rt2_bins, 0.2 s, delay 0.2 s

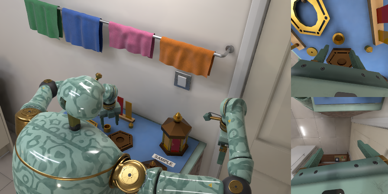R 410 -434 273, 0 -1 -100, 98 20 0, 110. L 466 162 75, 0 0 -100, 80 -61 0, 66. Base. Camera -446 -561 1119, 70 39 -60, 52 -86 4

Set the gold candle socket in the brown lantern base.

0 128 128 128 128 128 128 0 128 130 121 128 128 125 102 128 128 128
